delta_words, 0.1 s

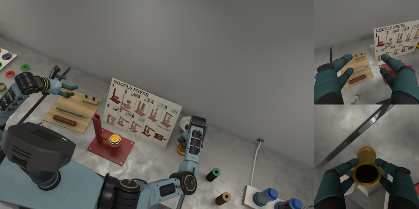R 322 1173 549, 0 100 -1, -87 0 -50, 36, tips 19 -26 130, 19 27 131, -19 27 131, -19 -26 130. L -304 901 677, 43 71 55, 79 1 -62, 62, tips 19 39 131, 19 -39 131, -19 -40 131, -19 40 131. Base. Camera 1281, 11 82 56, 99 -13 0

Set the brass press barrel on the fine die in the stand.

R left 1 up 2 tipaway 0 close 15t499526489i500459478m500459478r500541478 L right 0 close 1t500500500i500500500m500500500r500501500 B500500500
